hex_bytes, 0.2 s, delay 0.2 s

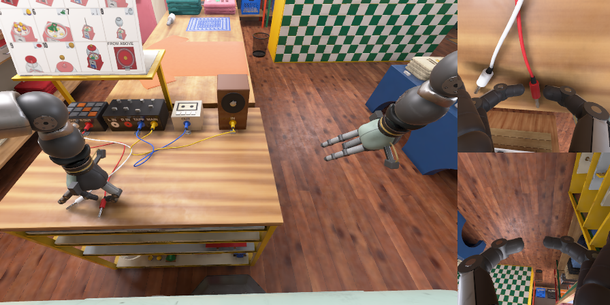R 406 443 381, 11 94 31, -99 12 -1, 25, tips 0 -22 128, 23 102 129, 0 20 131, -23 102 129. L -384 530 256, -8 99 -12, 100 8 -6, 24, tips 0 22 129, 23 -103 129, 0 -20 131, -23 -103 129. Base. Camera 543, 0 77 64, 100 0 0

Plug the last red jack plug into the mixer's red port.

800800800800800800CDF800800800800800800800800800800800800801802809800800800CF9800800800800800800800800800800800800800800800
